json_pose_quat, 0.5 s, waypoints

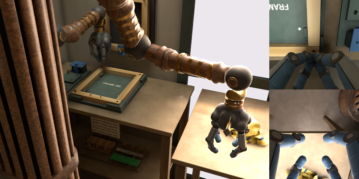R 267 -607 137, 0 0 -100, 63 77 0, 65, tips 0 -42 179, 42 0 179, 0 42 179, -42 0 179. L 735 248 94, 0 0 -100, -77 64 0, 3, tips 0 12 178, 10 0 178, 0 -11 179, -12 0 178. Base. Camera -626 -723 895, 75 41 -52, 48 -88 -1
{"right": {"position": [0.267, -0.607, 0.137], "rotation": [0.001, -0.337, -0.942, 0.001], "gripper": 0.065, "thumb": [0.000, -0.042, 0.179], "index": [0.042, 0.000, 0.179], "middle": [0.000, 0.042, 0.179], "ring": [-0.042, 0.000, 0.179]}, "left": {"position": [0.735, 0.248, 0.094], "rotation": [0.002, -0.426, 0.905, -0.001], "gripper": 0.003, "thumb": [0.000, 0.012, 0.178], "index": [0.010, 0.000, 0.178], "middle": [0.000, -0.011, 0.179], "ring": [-0.012, 0.000, 0.178]}, "base": [0.000, 0.000, 0.000]}

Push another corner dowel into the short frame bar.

{"right": {"index": [0.041, 0.000, 0.179]}, "left": {"position": [0.736, 0.248, 0.088], "rotation": [0.001, -0.426, 0.905, -0.001], "gripper": 0.000, "thumb": [-0.002, -0.011, 0.162], "index": [-0.021, 0.001, 0.155], "middle": [-0.003, 0.022, 0.154], "ring": [0.024, 0.002, 0.149]}}
